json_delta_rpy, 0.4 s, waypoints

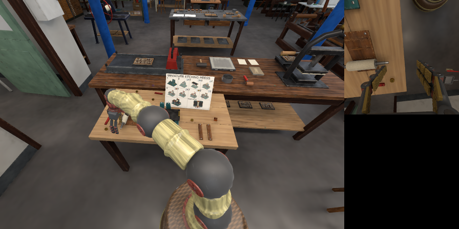R 722 219 146, 7 17 -98, -82 58 5, 86. Base. Head -29 48. Camera 49 156 905, 58 -32 -75, -48 -88 0

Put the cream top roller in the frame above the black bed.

{"arm": {"position": {"x": 34.0, "y": -9.9, "z": -15.0}, "rotation": {"roll": 2.3, "pitch": -0.5, "yaw": -24.9}, "grip": 0.49}}
